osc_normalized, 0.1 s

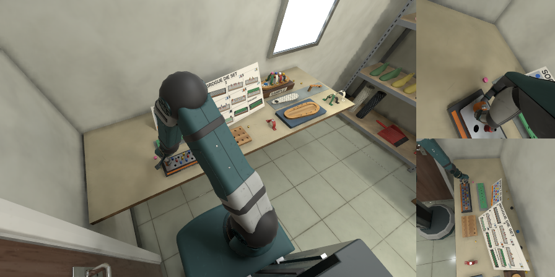R 503 168 853, -12 -12 -99, 89 42 -16, 8, tips 15 30 124, 16 61 125, 7 45 63. Base. Head -23 52. Camera 9 144 1621, 57 -24 -79, -38 -92 0

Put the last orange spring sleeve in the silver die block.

[0.001, 0.001, -0.009, 0.000, 0.000, 0.000, 1.00, 0.000, 0.000, 0.000, 0.000, 0.000, 0.000, 0.000, 0.000, 0.000, 0.000, 0.000, 0.000, 0.000, 0.000]
